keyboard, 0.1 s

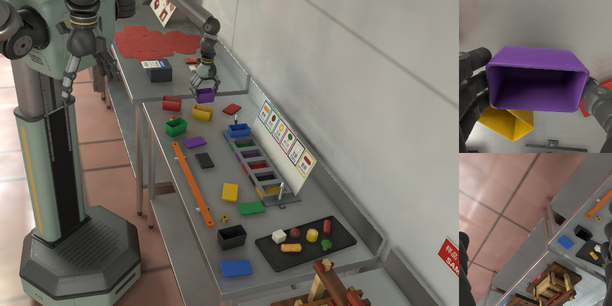R -286 552 1012, 0 100 0, 51 0 86, 126, tips 0 -75 145, 23 74 147, 0 74 147, -23 74 147. L -3 1016 1889, 0 100 0, 91 0 41, 81, tips 0 51 145, 23 -48 146, 0 -48 146, -23 -48 146. Base. Camera 1101, 6 58 81, 99 -11 0

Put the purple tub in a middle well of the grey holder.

L> d6 r13 s19 x15
